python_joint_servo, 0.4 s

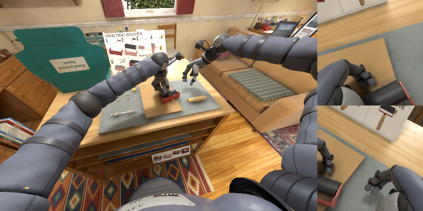R joints 116 47 -124 79 125 -56 12, 594 -252 110, -33 26 -91, 93 27 -26, 43, tips 15 18 125, 24 76 126, 7 75 125, -10 40 66, -21 40 59. L joints 79 -2 -71 69 57 -91 91, 571 -124 61, -26 -35 -90, -88 -30 37, 46, tips 15 -17 124, 24 -76 125, 6 -81 126, -10 -41 62, -21 -39 58. Torso joints 617. Head -8 49. Camera 117 -12 468, 66 -9 -75, -14 -99 0
right.servo_j([2.021, 0.829, -2.159, 1.381, 2.183, -0.971, 0.208])
right.gripper.move(0.043)
right.move_thumb(0.015, 0.018, 0.125)
right.move_index(0.024, 0.076, 0.126)
right.move_middle(0.007, 0.075, 0.125)
right.move_ring(-0.010, 0.040, 0.066)
right.move_little(-0.021, 0.040, 0.059)
left.servo_j([1.372, -0.032, -1.232, 1.200, 0.997, -1.587, 1.582])
left.gripper.move(0.046)
left.move_thumb(0.015, -0.017, 0.124)
left.move_index(0.024, -0.076, 0.125)
left.move_middle(0.006, -0.081, 0.126)
left.move_ring(-0.010, -0.041, 0.062)
left.move_little(-0.021, -0.039, 0.058)
torso.move(0.617)
head.move(-0.144, 0.850)

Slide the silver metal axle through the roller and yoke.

right.servo_j([2.023, 0.828, -2.159, 1.382, 2.182, -0.971, 0.210])
right.move_middle(0.007, 0.076, 0.126)
right.move_ring(-0.010, 0.040, 0.065)
right.move_little(-0.022, 0.040, 0.059)
left.servo_j([1.404, 0.042, -1.210, 1.297, 1.004, -1.643, 1.563])
left.gripper.move(0.037)
left.move_thumb(0.015, -0.025, 0.124)
left.move_index(0.024, -0.068, 0.125)
left.move_middle(0.006, -0.073, 0.125)
left.move_ring(-0.010, -0.040, 0.065)
left.move_little(-0.021, -0.039, 0.060)
